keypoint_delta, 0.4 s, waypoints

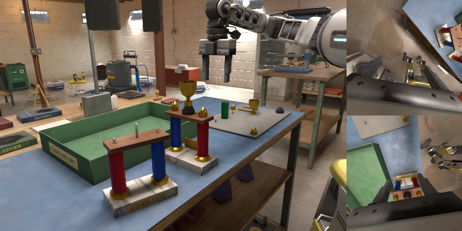R 137 135 831, -1 100 0, 74 0 -67, 68. L -34 -17 238, 0 100 0, 19 0 98, 110. Base. Camera 1245, -1 30 95, 100 3 0

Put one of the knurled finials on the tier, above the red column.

R610581580516500476486500523 L500500500500500500500500500 B500500500
